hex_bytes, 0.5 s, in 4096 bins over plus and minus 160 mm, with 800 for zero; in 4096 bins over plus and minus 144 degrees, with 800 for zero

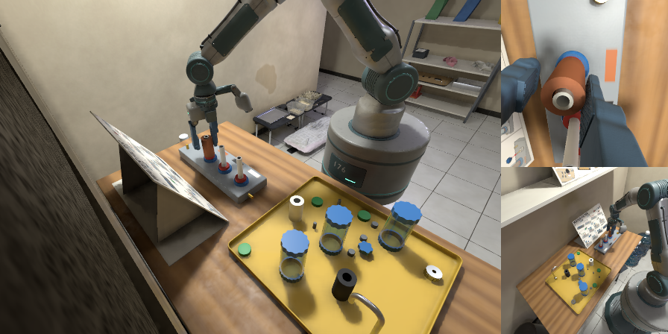R -151 463 705, 0 100 1, 91 0 41, 47. Base. Camera 569, -3 64 77, 100 4 0

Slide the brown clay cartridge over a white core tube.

80983076F7FF7FF8007A2800800800
